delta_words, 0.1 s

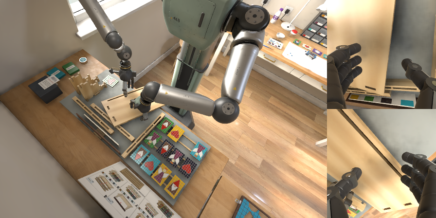R -136 809 590, 1 95 -30, 8 30 95, 69, tips 0 -45 145, 23 42 147, 0 42 147, -23 42 147. L -55 807 442, -25 96 10, 48 22 -85, 70, tips 0 45 145, 23 -43 146, 0 -43 147, -23 -43 146. Base. Camera 1742, 9 86 50, 99 -11 0

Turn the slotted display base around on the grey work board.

R right 2 near 2 ccw 9 tipleft 2 open 1t500500500i500500500m500500500r500500500 L left 4 away 2 tipaway 1 ccw 8 open 1t500500500i500500500m500499500r500500500 B500500500
